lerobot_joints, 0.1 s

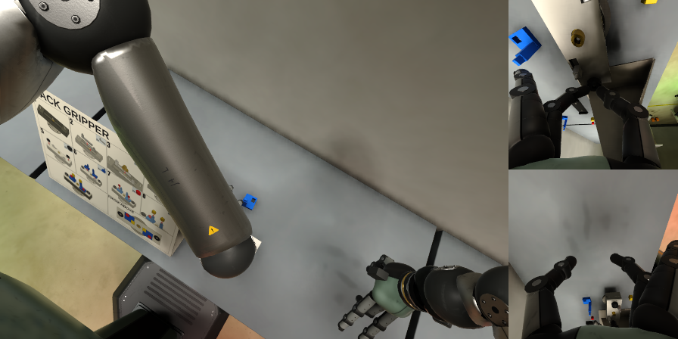R joints 116 76 -125 119 -79 0 -48, 405 -415 1006, -1 0 -100, -100 1 1, 52, tips 0 -35 145, 23 103 129, 0 34 147, -23 103 129. L joints 108 -21 -123 108 -68 9 -166, 344 -19 948, 13 32 -94, -94 34 -1, 9, tips 0 14 143, 23 -93 137, 0 -13 145, -23 -94 136. Torso joints 829. Base. Camera 274 -121 1582, 37 10 -93, 51 -85 11
{"right_j1.pos": 116.0, "right_j2.pos": 76.3, "right_j3.pos": -125.1, "right_j4.pos": 119.2, "right_j5.pos": -78.9, "right_j6.pos": 0.3, "right_j7.pos": -48.5, "right_grip.pos": 41, "right_thumb_x.pos": 0.0, "right_thumb_y.pos": -35.5, "right_thumb_z.pos": 145.1, "right_index_x.pos": 23.0, "right_index_y.pos": 102.8, "right_index_z.pos": 129.1, "right_middle_x.pos": 0.0, "right_middle_y.pos": 34.1, "right_middle_z.pos": 146.6, "right_ring_x.pos": -23.0, "right_ring_y.pos": 102.7, "right_ring_z.pos": 129.1, "left_j1.pos": 108.1, "left_j2.pos": -20.9, "left_j3.pos": -122.7, "left_j4.pos": 108.4, "left_j5.pos": -67.7, "left_j6.pos": 9.4, "left_j7.pos": -165.9, "left_grip.pos": 7, "left_thumb_x.pos": 0.0, "left_thumb_y.pos": 13.8, "left_thumb_z.pos": 143.1, "left_index_x.pos": 23.0, "left_index_y.pos": -93.1, "left_index_z.pos": 137.0, "left_middle_x.pos": 0.0, "left_middle_y.pos": -12.8, "left_middle_z.pos": 145.2, "left_ring_x.pos": -23.0, "left_ring_y.pos": -93.9, "left_ring_z.pos": 136.1, "t1.pos": 828.6, "forward.pos": 0.0, "left.pos": 0.0, "turn_left.pos": 0.0}

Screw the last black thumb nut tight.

{"right_j1.pos": 115.9, "right_j2.pos": 76.2, "right_j3.pos": -125.1, "right_j4.pos": 119.2, "right_j5.pos": -78.9, "right_j6.pos": 0.3, "right_j7.pos": -48.4, "right_grip.pos": 41, "right_thumb_x.pos": 0.0, "right_thumb_y.pos": -35.5, "right_thumb_z.pos": 145.4, "right_index_x.pos": 23.0, "right_index_y.pos": 102.7, "right_index_z.pos": 129.2, "right_middle_x.pos": 0.0, "right_middle_y.pos": 33.9, "right_middle_z.pos": 146.7, "right_ring_x.pos": -23.0, "right_ring_y.pos": 102.7, "right_ring_z.pos": 129.2, "left_j1.pos": 105.6, "left_j2.pos": -18.3, "left_j3.pos": -121.7, "left_j4.pos": 104.1, "left_j5.pos": -69.6, "left_j6.pos": 14.4, "left_j7.pos": -155.2, "left_grip.pos": 17, "left_thumb_x.pos": 0.0, "left_thumb_y.pos": 19.6, "left_thumb_z.pos": 144.9, "left_index_x.pos": 23.0, "left_index_y.pos": -100.0, "left_index_z.pos": 131.1, "left_middle_x.pos": 0.0, "left_middle_y.pos": -19.0, "left_middle_z.pos": 146.3, "left_ring_x.pos": -23.0, "left_ring_y.pos": -102.0, "left_ring_z.pos": 129.5, "t1.pos": 828.8, "forward.pos": -0.1, "left.pos": 0.2, "turn_left.pos": 0.0}
